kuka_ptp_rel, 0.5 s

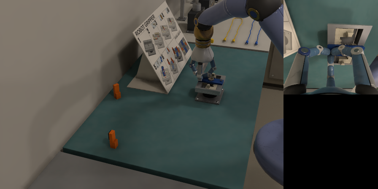R joints -8 34 -46 100 27 59 161, 479 -200 78, -1 -1 -100, -88 47 1, 4, tips 0 -10 133, 9 5 132, -8 5 132. Torso joints 526. Camera 235 1071 817, 32 -78 -54, -94 -35 -4

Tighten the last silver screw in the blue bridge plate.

PTP_REL {A1 7.77, A2 -3.60, A3 11.52, A4 0.19, A5 -7.89, A6 -2.52, A7 -44.28}
GRIP(12.7)
SET_thumb({thumb_x 0.0, thumb_y -8.1, thumb_z 2.0})
SET_index({index_x 6.1, index_y 4.9, index_z 1.0})
SET_middle({middle_x -6.4, middle_y 4.8, middle_z 1.3})
